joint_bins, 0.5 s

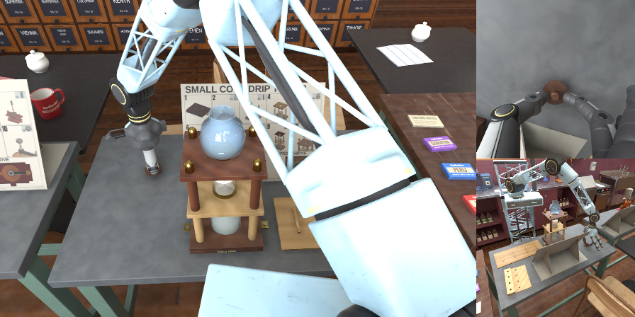R joints -33 61 16 83 -22 39 30, 622 521 39, 0 0 -100, 89 46 0, 27, tips 0 -26 176, 30 124 157, 0 24 178, -30 125 157. Torso joints 542. Camera -33 167 765, 70 9 -71, 13 -99 1

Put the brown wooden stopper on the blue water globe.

128 128 128 128 128 128 128 28 128 133 128 128 128 128 128 124 128 128 128 128 128
